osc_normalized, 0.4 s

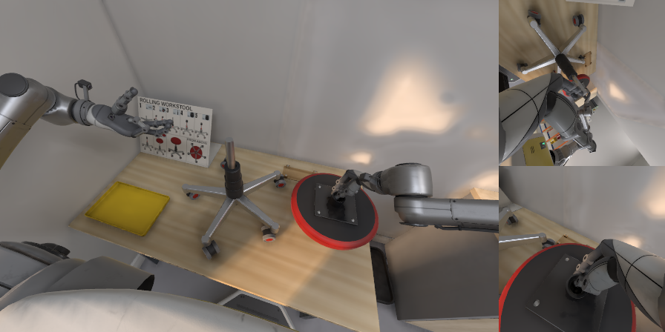R 556 -178 865, -20 32 -92, 98 12 -17, 0, tips 17 43 134, 26 58 136, 7 60 136, -11 45 62. L 476 394 1155, 25 -89 39, -18 35 92, 99, tips 9 6 134, 26 -109 136, 7 -108 135, -11 -44 71. Base. Head 16 49. Camera 130 23 1424, 63 18 -75, 28 -96 0

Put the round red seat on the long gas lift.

[-0.008, 0.156, 0.525, 0.000, 0.010, -0.093, 1.00, 0.000, 0.000, 0.000, 0.000, 0.000, 0.000, 0.000, 0.000, 0.000, 0.000, 0.000, 0.000, 0.002, -0.026, 0.021, -0.047, 0.081, 0.009, -0.90, 0.000, 0.000, 0.000, 0.000, 0.000, 0.000, 0.000, 0.000, 0.000, 0.000, 0.000, 0.000, 0.000, 0.000, 0.000, 0.000, 0.000]
